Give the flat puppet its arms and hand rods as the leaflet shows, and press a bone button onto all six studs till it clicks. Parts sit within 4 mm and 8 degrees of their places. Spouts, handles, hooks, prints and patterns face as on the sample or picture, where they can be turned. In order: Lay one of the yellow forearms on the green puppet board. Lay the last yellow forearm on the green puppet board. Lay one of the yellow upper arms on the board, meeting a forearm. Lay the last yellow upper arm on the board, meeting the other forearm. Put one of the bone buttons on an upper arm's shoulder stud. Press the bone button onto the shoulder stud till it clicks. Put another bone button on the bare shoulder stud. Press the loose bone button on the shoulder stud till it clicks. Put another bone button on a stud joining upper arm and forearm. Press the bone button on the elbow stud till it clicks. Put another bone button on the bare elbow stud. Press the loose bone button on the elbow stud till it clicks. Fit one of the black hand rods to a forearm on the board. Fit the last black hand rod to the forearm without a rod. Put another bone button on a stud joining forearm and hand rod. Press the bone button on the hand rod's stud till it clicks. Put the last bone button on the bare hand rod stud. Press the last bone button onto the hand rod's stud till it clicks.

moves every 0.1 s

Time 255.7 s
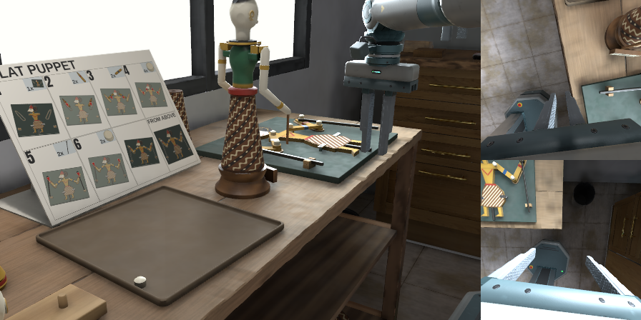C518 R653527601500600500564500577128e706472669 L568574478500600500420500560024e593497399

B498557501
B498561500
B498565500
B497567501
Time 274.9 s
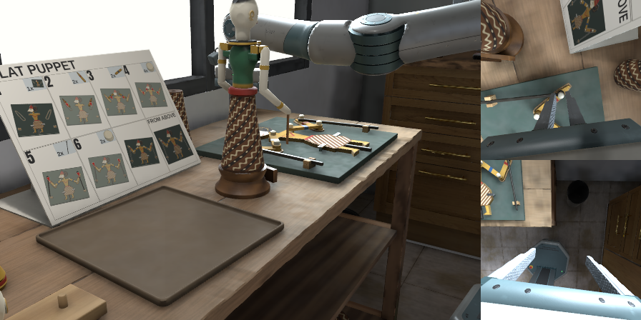C518 R666527614500600500565500576128e718472679 L503584541500600500420500560024e569521486

L501499500
L501504500
L501508500
L502507500
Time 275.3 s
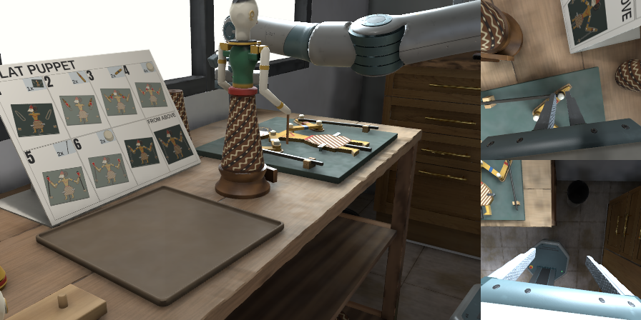C518 R666527614500600500565500576128e718472679 L503586541500600500420500560024e569521486

hold
hold
L501499500
L501499500500500500476
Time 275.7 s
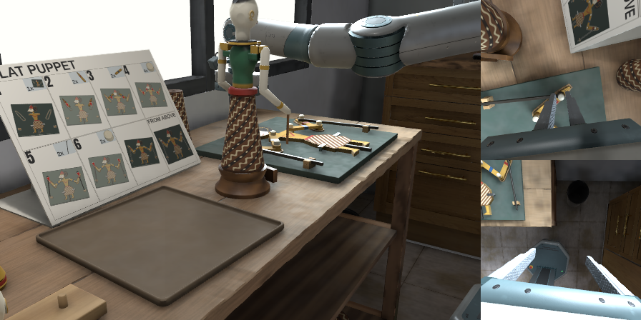C518 R666527614500600500565500576128e718472679 L503587541500600500420500560020e569522486

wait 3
L502498500
L502497500
L501496500
L501496500
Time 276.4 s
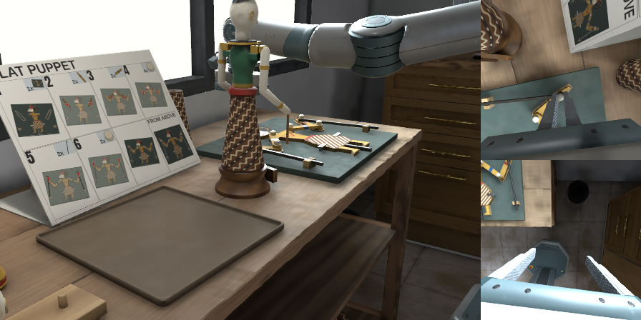C518 R666527614500600500565500576128e718472679 L503586541500600500420500560015e569522486

L501496500
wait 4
L502498500
hold
hold
hold
L502500500
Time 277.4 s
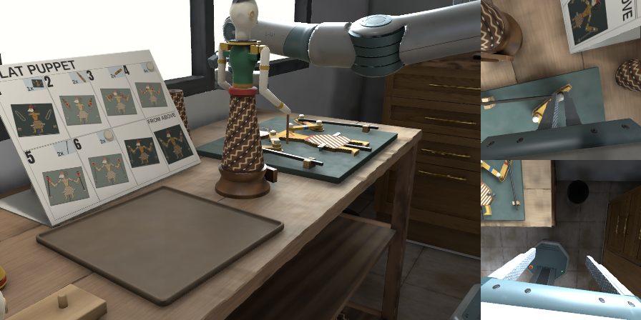C518 R666527614500600500565500576128e718472679 L503586541500600500420500560015e569522486

L502501500500500500521
hold
hold
hold
L501498500
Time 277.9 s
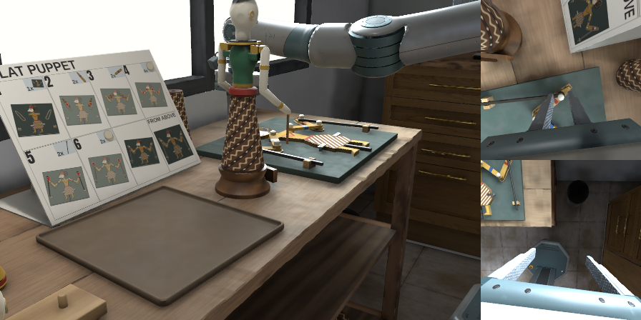C518 R666527614500600500565500576128e718472679 L503586541500600500420500560036e569522486

L501493500
L501484500e498489502
L502468499e497483500
L504454496
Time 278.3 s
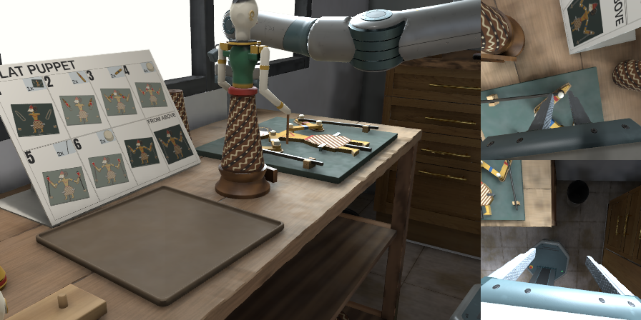C518 R666527614500600500565500576128e718472679 L503580541500600500420500560036e568519486

L511444491
L518441483
L525448474
L530458469
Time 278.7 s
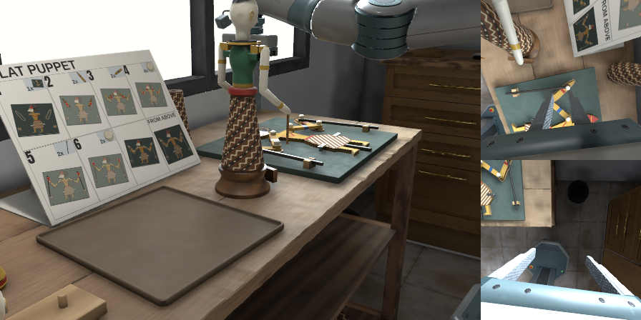C518 R666527614500600500565500576128e718472679 L507564536499600500420499560036e568513478

L527472473
L521483480
L513491489
L507496495
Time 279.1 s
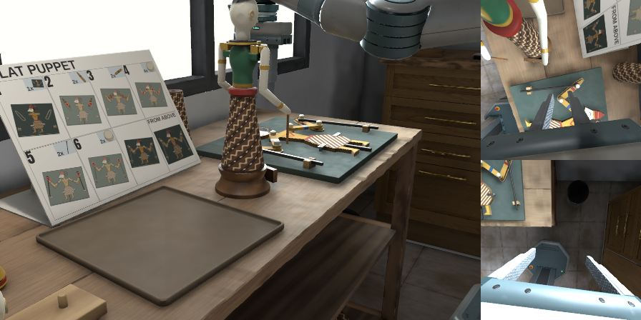C518 R666527614500600500565500576128e718472679 L515557529499600500420499560036e570511467

hold
hold
hold
hold
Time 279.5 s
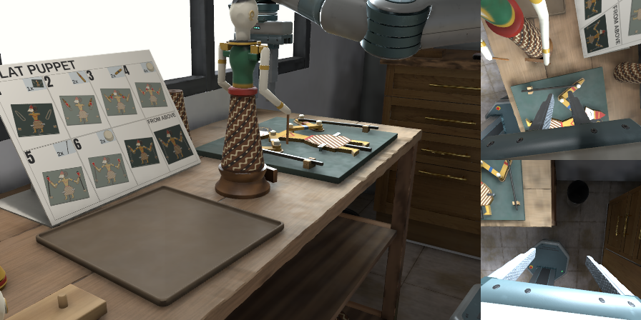C518 R666527614500600500565500576128e718472679 L515557528500600500420500560036e570511467

hold
hold
hold
hold
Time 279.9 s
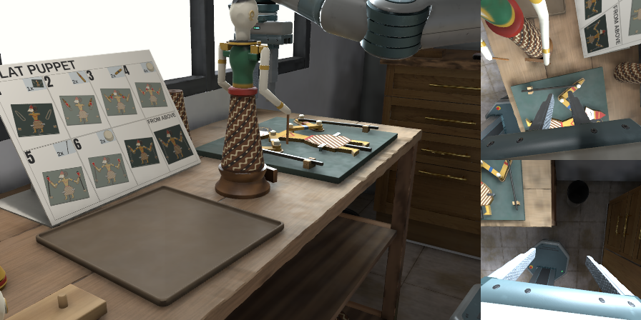C518 R666527614500600500565500576128e718472679 L515557528500600500420500560036e570511467

done
